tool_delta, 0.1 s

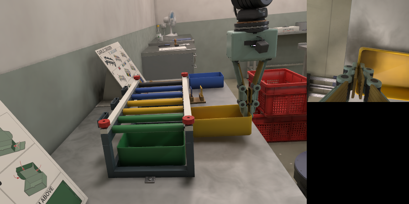R 269 291 700, 0 100 0, -99 0 11, 2. Base. Camera 372, -3 32 95, 100 9 0

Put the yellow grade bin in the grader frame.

R500544501500500500498 B500500500
